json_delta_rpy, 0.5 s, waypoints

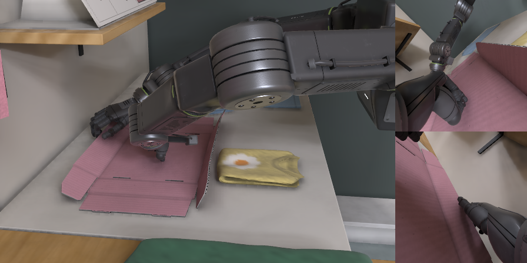R 682 -67 -2, 37 6 -93, 74 59 33, 0, tips 54 80 67, 19 69 89, 4 70 93, -11 66 89, -26 58 76. L 532 40 12, 6 -33 -94, -16 93 -33, 0, tips 18 -37 67, 14 -40 104, 5 -36 62, -8 -34 56, -19 -32 51. Base. Camera 326 925 429, 13 -92 -37, -99 -14 -1

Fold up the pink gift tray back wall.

{"right": {"position": {"x": -9.4, "y": 0.8, "z": 15.9}, "rotation": {"roll": 3.4, "pitch": 2.1, "yaw": 0.2}, "index": {"index_x": 1.0, "index_y": -4.1, "index_z": -1.0}, "middle": {"middle_x": -0.2, "middle_y": 0.1, "middle_z": 0.2}, "ring": {"ring_x": 0.0, "ring_y": -0.1, "ring_z": 0.0}, "little": {"little_x": 0.0, "little_y": 0.0, "little_z": -0.1}}, "left": {"position": {"x": 0.1, "y": -0.2, "z": -6.7}, "rotation": {"roll": 0.4, "pitch": 0.1, "yaw": 0.1}, "thumb": {"thumb_x": 0.1, "thumb_y": -0.3, "thumb_z": 0.0}, "index": {"index_x": -0.8, "index_y": -2.2, "index_z": 0.7}, "middle": {"middle_x": 0.2, "middle_y": -0.2, "middle_z": 0.5}, "little": {"little_x": -0.5, "little_y": -0.1, "little_z": 0.4}}}
